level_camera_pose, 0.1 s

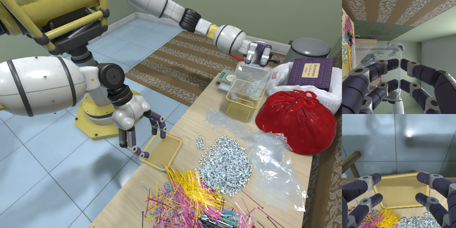R -143 645 382, 27 94 -21, 59 1 81, 88, tips 30 -57 234, 29 57 235, -29 56 235, -29 -57 235. L 323 436 612, -40 -34 -85, 18 -94 29, 0, tips 29 11 233, 29 -10 233, -29 -10 233, -29 10 233. Camera 1080, -6 77 64, 100 7 0
R464661346527594479559501581088t500500500i500500500m500500500r500500500 L581609403460466415518406529000t500500500i500500500m500500500r500500500

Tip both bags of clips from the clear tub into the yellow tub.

Rt500499500 Lt500475487i500537479m500540476r500464480
